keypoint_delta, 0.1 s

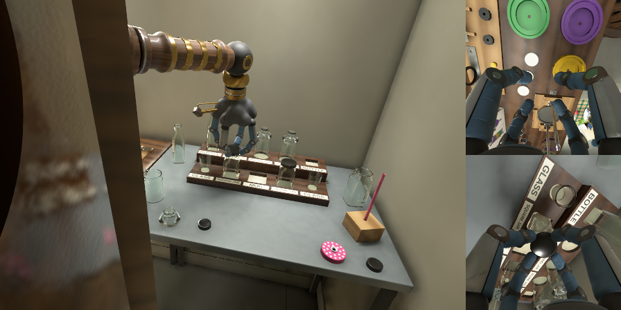R 26 364 744, 3 98 19, 43 -18 89, 46, tips 0 -31 179, 32 0 179, 0 34 178, -33 0 179. L -497 326 710, 0 100 0, 65 0 -76, 59, tips 0 39 179, 40 0 179, 0 -39 179, -39 0 179. Base. Camera 493, 3 47 88, 100 -7 0

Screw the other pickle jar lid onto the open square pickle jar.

R499505499506498513494503487t500506498i491500496m500492497r508499497 L500500500t500500500i500500500m500500500r500500500 B500500500
